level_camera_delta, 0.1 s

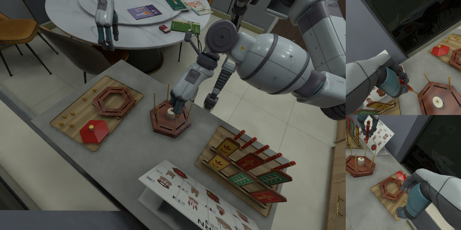R -237 452 665, 0 100 0, -18 0 -98, 56, tips 21 20 153, 33 96 154, 9 96 154. L 69 463 331, -1 100 -1, 57 1 82, 5, tips 22 -42 153, 34 -66 155, 9 -70 155. Base. Camera 704, 8 85 53, 100 -9 0

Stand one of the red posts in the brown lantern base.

R500500500500500500499t500500500m500500500 L500505500500500500495t500495498i499502499m500503499 B500500500
